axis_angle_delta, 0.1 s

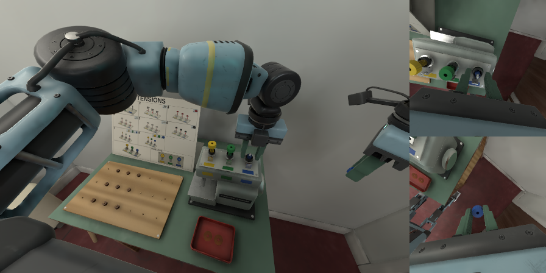R 449 -267 251, 1 0 -100, 75 -66 0, 25. L 498 -52 195, 0 0 -100, 0 -100 0, 31. Base. Head 13 41. Camera 204 19 505, 73 17 -66, 23 -97 0

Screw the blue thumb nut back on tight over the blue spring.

right position: 0.0 0.0 0.0; gripper: 1.8
left position: 0.0 0.5 2.4; rotation: 0.61 0.79 -0.03 0.1
base: 0.0 0.0 0.0
head: -0.1 0.0
